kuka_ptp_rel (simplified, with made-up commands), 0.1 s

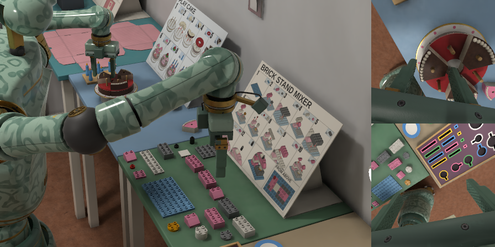R joints 135 41 -101 61 -127 138 148, 603 -355 339, 0 0 -100, 0 -100 0, 110. L joints 121 116 -105 118 121 -113 -64, 302 546 98, 1 -1 -100, 97 -25 1, 56. Torso joints 196. Base. Camera 461 -1454 1081, 6 86 -51, 100 -6 1

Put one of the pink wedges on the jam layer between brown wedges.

L: PTP_REL {A1 -0.88, A2 -0.56, A3 2.90, A4 0.03, A5 2.85, A6 -2.51, A7 1.79}
